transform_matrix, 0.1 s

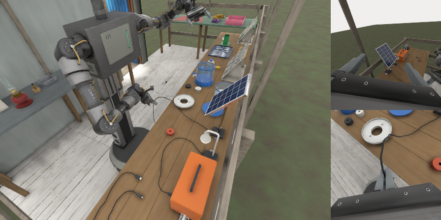R 303 54 899, 35 52 -78, 83 -56 0, 2. L 452 432 1370, 66 -73 -19, -74 -59 -32, 110. Camera 825 -646 1635, -39 62 -68, 87 50 -4
right matrix: 0.434 0.830 0.350 0.303 0.650 -0.557 0.517 0.054 0.624 0.003 -0.781 0.899; gripper: 0.002
left matrix: -0.124 -0.743 0.657 0.452 -0.352 -0.586 -0.729 0.432 0.928 -0.322 -0.189 1.370; gripper: 0.110

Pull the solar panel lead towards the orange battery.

right matrix: 0.427 0.843 0.329 0.306 0.669 -0.538 0.513 0.054 0.609 0.001 -0.793 0.920; gripper: 0.000
left matrix: -0.124 -0.744 0.657 0.452 -0.352 -0.586 -0.730 0.432 0.928 -0.322 -0.189 1.370
